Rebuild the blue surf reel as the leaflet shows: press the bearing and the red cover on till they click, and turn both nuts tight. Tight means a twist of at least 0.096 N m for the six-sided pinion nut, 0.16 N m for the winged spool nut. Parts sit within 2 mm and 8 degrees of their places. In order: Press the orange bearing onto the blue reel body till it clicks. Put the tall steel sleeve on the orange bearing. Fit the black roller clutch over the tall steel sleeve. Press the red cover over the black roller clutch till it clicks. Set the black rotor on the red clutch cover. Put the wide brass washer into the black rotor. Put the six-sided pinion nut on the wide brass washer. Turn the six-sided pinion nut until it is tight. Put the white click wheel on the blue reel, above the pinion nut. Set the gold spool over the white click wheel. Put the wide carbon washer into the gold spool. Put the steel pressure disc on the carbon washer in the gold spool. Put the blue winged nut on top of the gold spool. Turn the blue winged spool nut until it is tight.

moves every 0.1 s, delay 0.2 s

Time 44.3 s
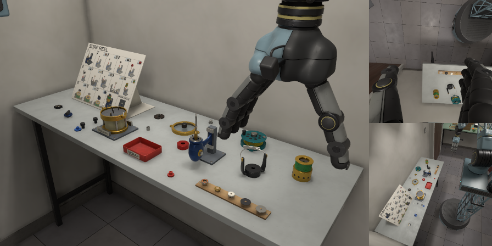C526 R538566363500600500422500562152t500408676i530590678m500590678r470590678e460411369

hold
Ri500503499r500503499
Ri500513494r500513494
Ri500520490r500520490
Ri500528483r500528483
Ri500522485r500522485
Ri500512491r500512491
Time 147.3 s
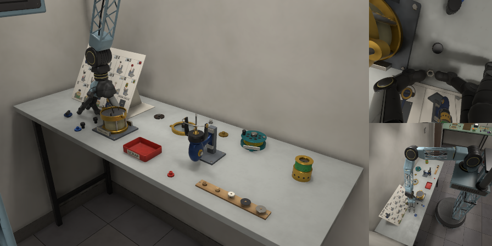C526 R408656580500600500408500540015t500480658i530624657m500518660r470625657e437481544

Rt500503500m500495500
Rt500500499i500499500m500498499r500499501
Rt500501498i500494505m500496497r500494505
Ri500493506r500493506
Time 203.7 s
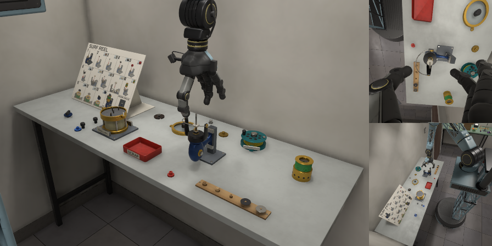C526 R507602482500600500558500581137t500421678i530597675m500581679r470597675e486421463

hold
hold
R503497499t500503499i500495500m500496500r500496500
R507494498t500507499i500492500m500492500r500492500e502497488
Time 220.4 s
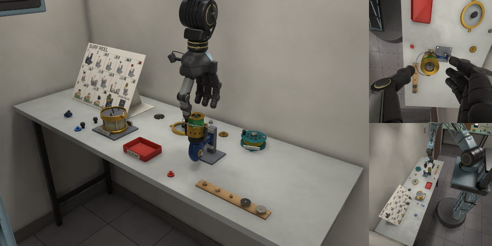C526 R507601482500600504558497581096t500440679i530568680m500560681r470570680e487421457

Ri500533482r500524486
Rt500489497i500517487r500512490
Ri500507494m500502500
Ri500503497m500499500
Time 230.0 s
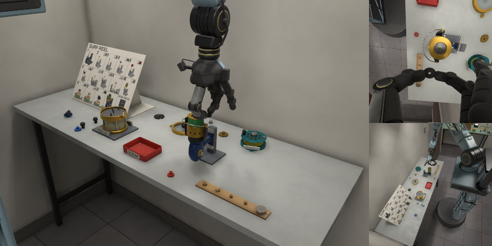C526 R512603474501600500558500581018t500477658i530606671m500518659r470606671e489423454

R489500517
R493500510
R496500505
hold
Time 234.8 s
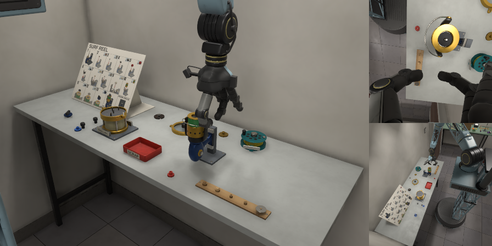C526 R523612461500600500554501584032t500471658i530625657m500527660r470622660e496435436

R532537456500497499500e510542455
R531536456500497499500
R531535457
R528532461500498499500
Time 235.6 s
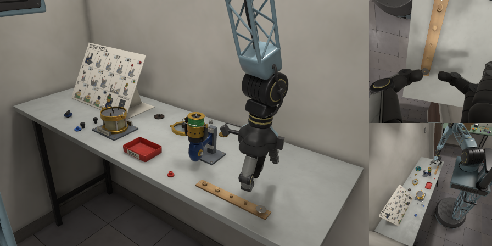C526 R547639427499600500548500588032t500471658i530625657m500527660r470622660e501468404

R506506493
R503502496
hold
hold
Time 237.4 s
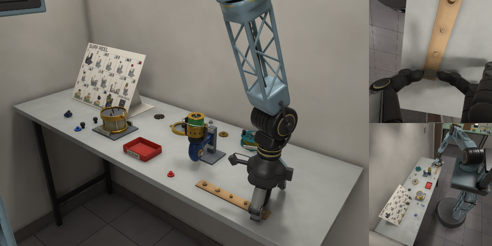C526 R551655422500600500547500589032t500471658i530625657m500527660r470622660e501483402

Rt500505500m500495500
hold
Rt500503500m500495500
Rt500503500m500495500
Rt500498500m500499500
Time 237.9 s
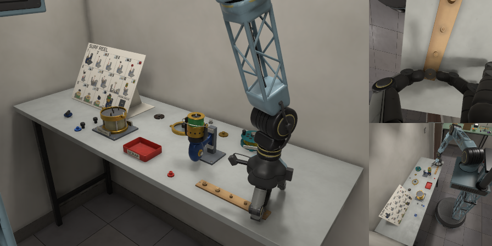C526 R551655422500600500546500589023t500475658i530625657m500522660r470621660e501483402

Rt500500499i500498502m500498499r500502498
Ri500494505m500497498r500498501
Rt500503499i500493506m500496499r500497503
Ri500493506r500497502
Ri500492506r500499501
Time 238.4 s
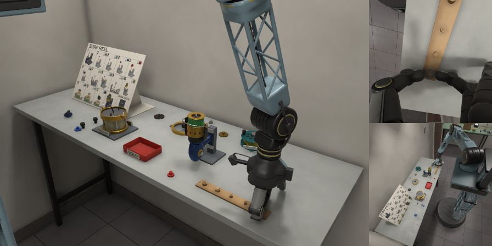C526 R551654422500600500546500589022t500475657i530620661m500520659r470616664e501483402

Ri500495504r500498501
Rm500497499r500496503
R500500500i500498502r500497502
R499497500i500499500r500496503
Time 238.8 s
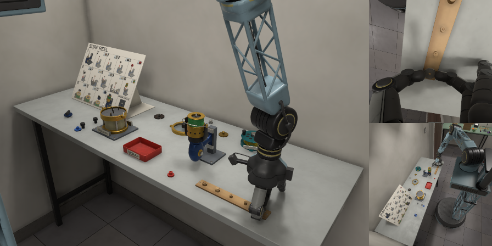C526 R551654422500600500546500589020t500476657i530614666m500519659r470614666e501483402

R499493501
R498487502t500502499i500502498m500497499
R496481505500499500500e501481498
R491474512r500501499
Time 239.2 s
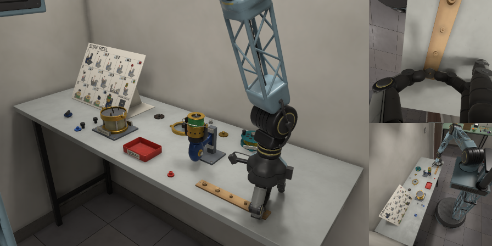C526 R551652422500600500546500589017t500477657i530608670m500518659r470610668e501480402

R485468521500499500500i500506496
R478464531500498500500r500500499
R472462538500497500500r500498501
R469461542500497501500t500502500r500496502
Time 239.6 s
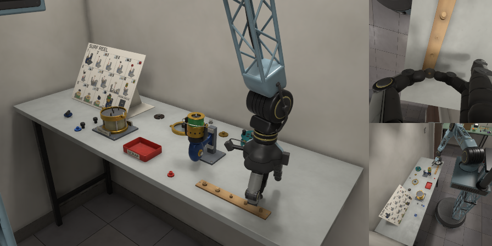C526 R547642428501600500545499589017t500477657i530610669m500518659r470610668e502465408

R468461543500497501500r500496503
R468461543499497501500
R468460543499497501500
R469460544500498501500e486459535
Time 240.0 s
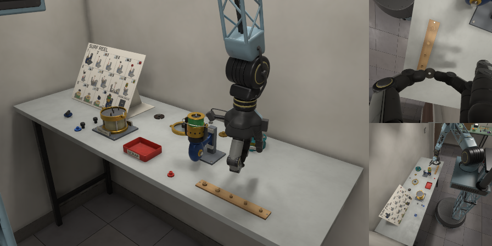C526 R534626445501600500541499591017t500477658i530614666m500518659r470607670e500446426

R469461543500498501500r500501499
R468465542500497501500
R469469543500497501500
R471480540500497501500t500502499r500499500
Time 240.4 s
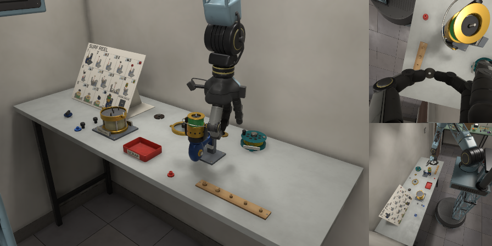C526 R520608465501600500537499593017t500477658i530614666m500518659r470606671e493429442

R475490534
R480498526500498501500
R486500520
R491500512
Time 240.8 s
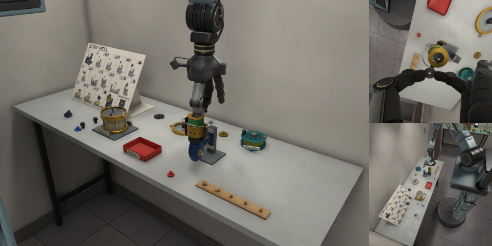C526 R510603478501600500535500594017t500477658i530614666m500518659r470605671e488422457

R495500506
R498500503
hold
hold
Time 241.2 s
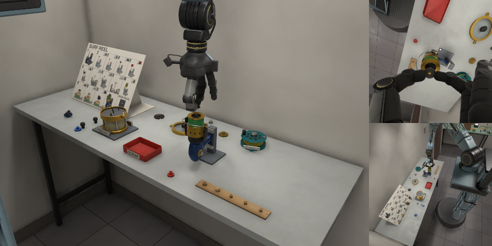C526 R506603483500600500534500594017t500477658i530614666m500518659r470605671e487422461

hold
hold
R501506500500499500500
R502512500
R501515499
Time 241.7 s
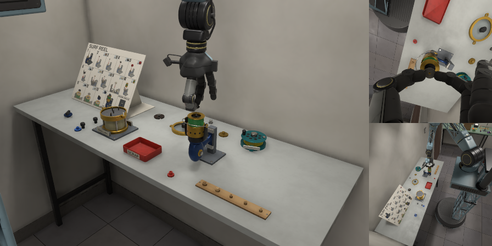C526 R507603483500600500533500594017t500477658i530614666m500518659r470605671e487423461

R501514499
R500510500
R500506501
hold
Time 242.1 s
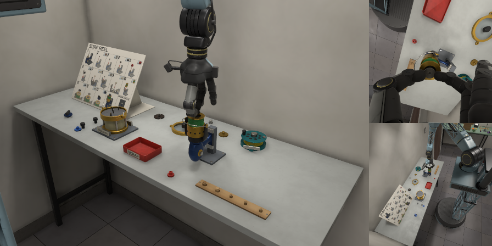C526 R507609482500600500533500594017t500478658i530614666m500518659r470605671e489427463

hold
R499500500
hold
hold
Rt500501500m500499500
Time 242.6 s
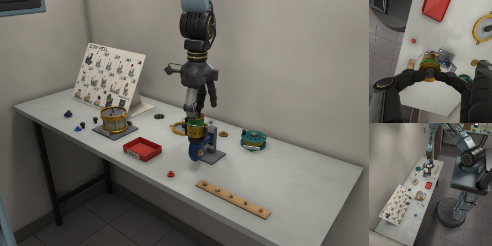C526 R507610482500600500533500594017t500478658i530614666m500518659r470605671e489428463

Rt500501500m500499500
Rt500499500m500501500
hold
Rt500498500m500502500
Rt500498500m500502500
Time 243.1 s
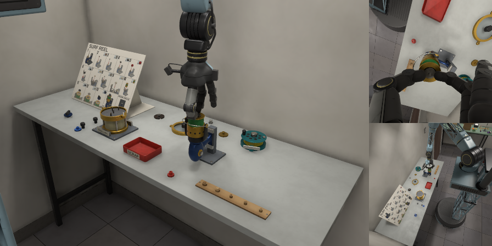C526 R507610483500600500533500594018t500477658i530614666m500519659r470605671e489428463

Rt500494500m500506500r500501499
Ri500506495m500506500r500510494
Rt500496500r500515490
Ri500509492r500515490
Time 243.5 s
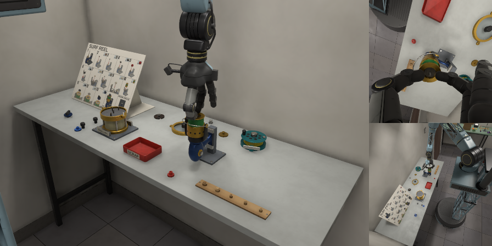C526 R507610483500600500533500594029t500472658i530615665m500524660r470611668e489428463

Ri500509492r500510492
Ri500509492m500501500
Ri500508493r500503497
Ri500505496
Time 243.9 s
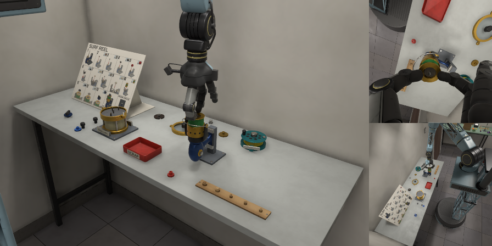C526 R507610483500600500533500594031t500471658i530620661m500526660r470622659e489428463

Ri500504496
Ri500501499
Ri500501499
R500499500t500499500m500502500
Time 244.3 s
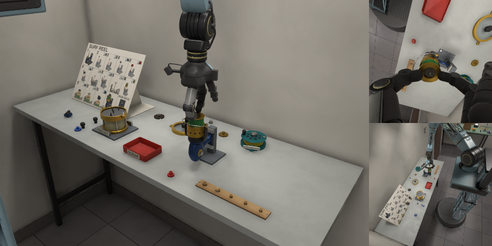C526 R507610483500600500533500594032t500471658i530625657m500526660r470624657e489428463

R498492501t500495500m500506500
R495485503500499500500t500493500m500507500
R488482509500497500500
R479485515500495500500t500497500
R467493524500491500500
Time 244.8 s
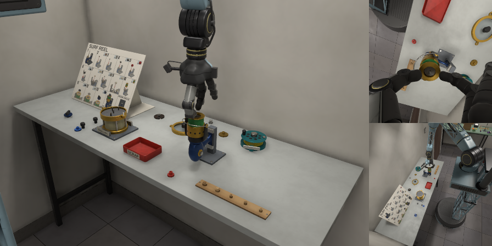C526 R506606483500600500532500595042t500466658i530625657m500532660r470624657e487424464

R459500529499489500500
R456505531499489500500
R458506530500489500500
R460507528500489500500
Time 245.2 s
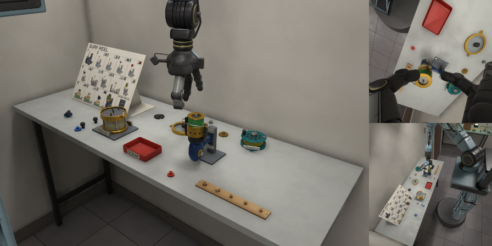C526 R492604493500600500520500598045t500464657i530625657m500533660r470624657e478421482

R460508528500489501500
R459508529500489501500
R457508531500489500500
R452508534500487500500e457508552
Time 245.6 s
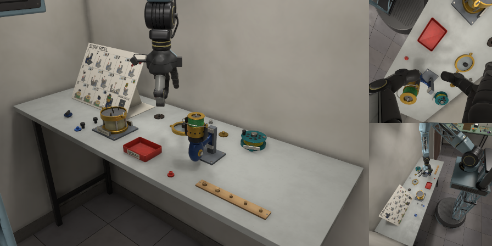C526 R475607505500600500505500600046t500464657i530625657m500533660r470624657e466423502

R448509536500486500500e455509548
R446510537500486500500e453510545
R446510538500486500500e448510544
R446510539500486500500e447510540
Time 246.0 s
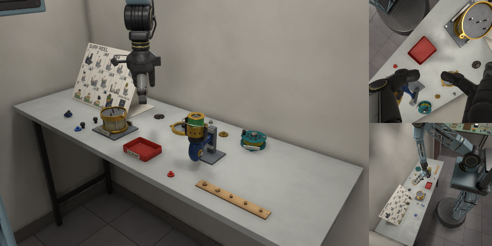C526 R453611520500600500484500599046t500464657i530625657m500533660r470624657e448426523

R446510539500485500500e445510536
R446510538500485500500e445510532
R446510538500485500500e445510528
R446510538500486500500e448510523
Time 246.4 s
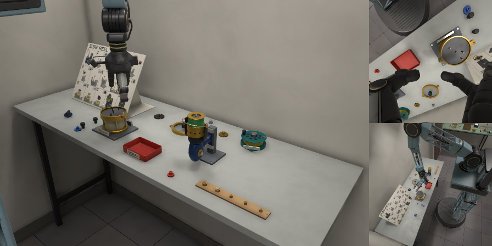C526 R431615536500600500464500593046t500464657i530625657m500533660r470624657e425430538

R445510538500486500500e450511520
R446510539501486500500e453510517
R446511538501486500500
R447515537500486500500
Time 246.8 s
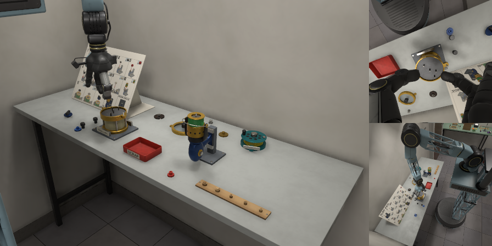C526 R408619552500600500446500584046t500464657i530625657m500533660r470624657e405435546

R448519537500486500500
R450526536501486500500
R452530534501487501500
R455532532501488500500
